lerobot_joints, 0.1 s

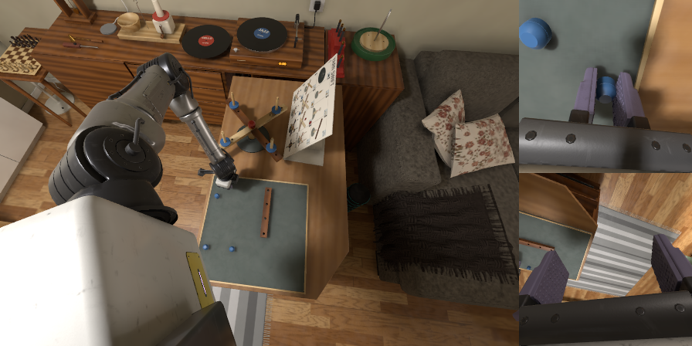R joints 89 46 -81 98 90 -98 52, 545 -252 513, 0 0 -100, 0 -100 0, 94. L joints 34 66 -110 105 26 -38 37, 187 390 40, 0 0 -100, 65 76 0, 21. Torso joints 542. Base. Head 66 68. Camera 183 52 907, 16 35 -93, 91 -41 0
{"right_j1.pos": 89.1, "right_j2.pos": 46.5, "right_j3.pos": -81.3, "right_j4.pos": 98.0, "right_j5.pos": 90.5, "right_j6.pos": -98.0, "right_j7.pos": 51.5, "right_grip.pos": 100, "left_j1.pos": 34.3, "left_j2.pos": 65.8, "left_j3.pos": -109.6, "left_j4.pos": 104.8, "left_j5.pos": 26.3, "left_j6.pos": -38.4, "left_j7.pos": 36.9, "left_grip.pos": 22, "t1.pos": 542.4, "forward.pos": 0.0, "left.pos": 0.0, "turn_left.pos": 0.0, "pan.pos": 65.9, "tilt.pos": 67.7}

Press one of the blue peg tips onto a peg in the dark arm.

{"right_j1.pos": 89.1, "right_j2.pos": 46.4, "right_j3.pos": -81.3, "right_j4.pos": 98.0, "right_j5.pos": 90.5, "right_j6.pos": -98.0, "right_j7.pos": 51.6, "right_grip.pos": 100, "left_j1.pos": 40.3, "left_j2.pos": 72.1, "left_j3.pos": -112.0, "left_j4.pos": 111.2, "left_j5.pos": 30.7, "left_j6.pos": -39.7, "left_j7.pos": 34.8, "left_grip.pos": 0, "t1.pos": 542.0, "forward.pos": 0.0, "left.pos": 0.0, "turn_left.pos": 0.0, "pan.pos": 65.8, "tilt.pos": 67.7}
